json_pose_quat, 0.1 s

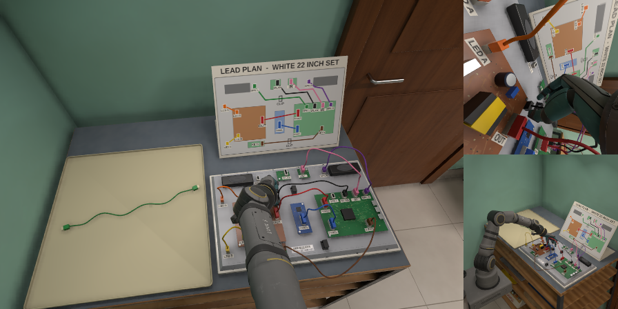R 571 -24 903, -6 -53 -85, 99 -12 0, 15, tips 12 20 105, 13 58 105, 5 37 62. Base. Camera 229 149 1601, 58 -7 -81, -12 -99 0
{"arm": {"position": [0.571, -0.024, 0.903], "rotation": [0.183, 0.718, 0.639, -0.207], "gripper": 0.015, "thumb": [0.012, 0.020, 0.105], "index": [0.013, 0.058, 0.105], "middle": [0.005, 0.037, 0.062]}, "base": [0.000, 0.000, 0.000]}

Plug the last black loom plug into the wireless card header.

{"arm": {"position": [0.570, -0.029, 0.893], "rotation": [0.185, 0.715, 0.642, -0.206], "index": [0.013, 0.058, 0.106], "middle": [0.005, 0.038, 0.063]}}
